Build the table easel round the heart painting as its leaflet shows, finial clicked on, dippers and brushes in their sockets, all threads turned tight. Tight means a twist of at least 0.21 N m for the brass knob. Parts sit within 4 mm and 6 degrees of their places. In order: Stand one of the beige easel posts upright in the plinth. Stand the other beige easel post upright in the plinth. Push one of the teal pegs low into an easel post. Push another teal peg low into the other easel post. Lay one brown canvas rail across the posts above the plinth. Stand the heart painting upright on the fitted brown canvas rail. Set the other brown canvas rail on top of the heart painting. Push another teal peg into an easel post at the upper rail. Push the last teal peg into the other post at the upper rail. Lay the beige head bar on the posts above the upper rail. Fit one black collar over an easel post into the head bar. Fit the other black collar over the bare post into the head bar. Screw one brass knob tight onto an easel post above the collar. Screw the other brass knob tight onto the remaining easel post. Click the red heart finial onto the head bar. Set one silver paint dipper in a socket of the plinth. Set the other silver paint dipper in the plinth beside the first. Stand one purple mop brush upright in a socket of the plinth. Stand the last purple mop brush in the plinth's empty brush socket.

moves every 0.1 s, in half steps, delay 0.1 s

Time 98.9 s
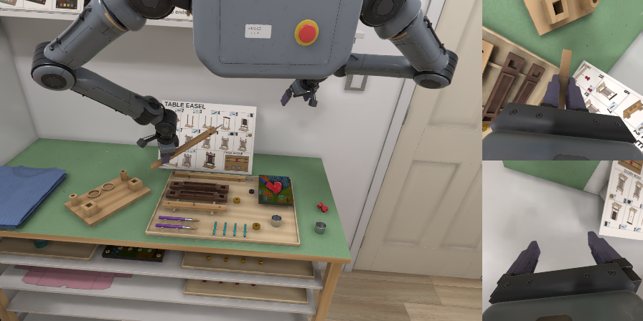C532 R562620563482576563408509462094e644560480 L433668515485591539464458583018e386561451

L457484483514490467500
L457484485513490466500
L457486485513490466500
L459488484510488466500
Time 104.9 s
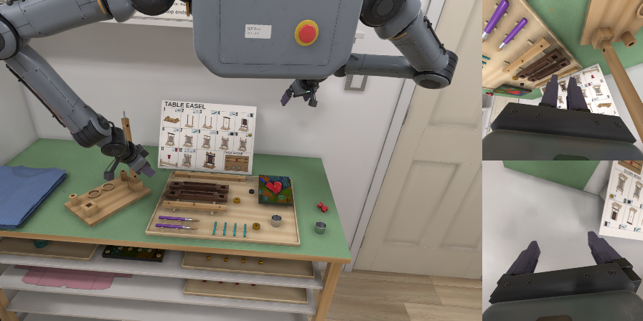C532 R562620563482576563408509462094e644560480 L432659481526582551434476571021e374539431

L596478481490514531500e518550507
L594482490489516532500
L590490505489516529500
L584500515487516531500
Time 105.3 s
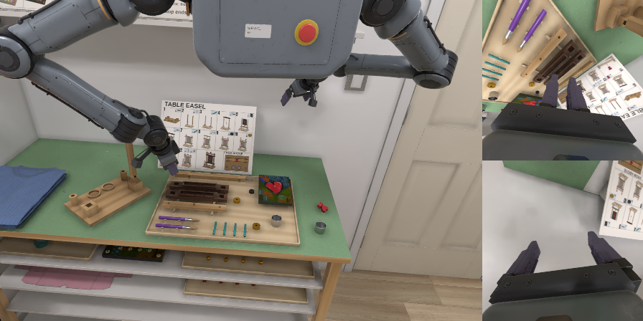C532 R562620563482576563408509462094e644560480 L453654477511590542450468580021e378549432

L574508533486516530500
L564518545484516528500
L544530563484516528500
L528538573483516527500
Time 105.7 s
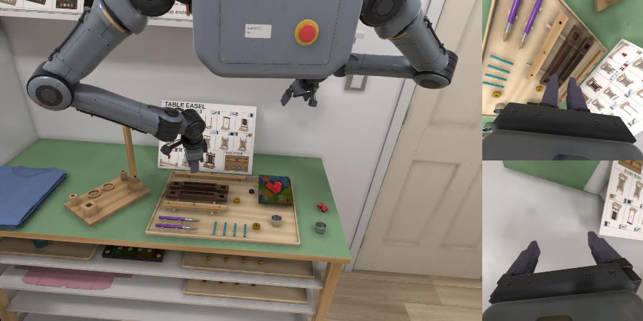C532 R561620563482576563408509462094e644560480 L469657486495595532468468589021e392570438

L506544578481516529500
L491550583481516526500
L481550586481516523500
L473550582479516522500
